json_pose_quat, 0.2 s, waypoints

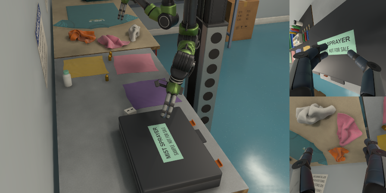R 278 -548 243, 18 -29 -94, 36 91 -21, 126, tips 0 -75 146, 12 74 147, -12 74 147. L 271 527 143, 43 50 -75, -17 -77 -62, 49, tips 0 34 145, 12 -33 146, -12 -32 146. Base. Camera 563 1454 884, -18 -81 -56, -98 22 0
{"right": {"position": [0.278, -0.548, 0.243], "rotation": [0.115, 0.169, 0.971, -0.127], "gripper": 0.126, "thumb": [0.000, -0.075, 0.146], "index": [0.012, 0.074, 0.147], "middle": [-0.012, 0.074, 0.147]}, "left": {"position": [0.271, 0.527, 0.143], "rotation": [0.303, -0.922, 0.154, -0.183], "gripper": 0.049, "thumb": [0.000, 0.034, 0.145], "index": [0.012, -0.033, 0.146], "middle": [-0.012, -0.032, 0.146]}, "base": [0.000, 0.000, 0.000]}

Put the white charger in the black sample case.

{"right": {"position": [0.278, -0.548, 0.244], "rotation": [0.116, 0.172, 0.970, -0.127]}, "left": {"position": [0.227, 0.554, 0.147], "rotation": [0.371, -0.882, 0.231, -0.176], "index": [0.012, -0.032, 0.146]}}
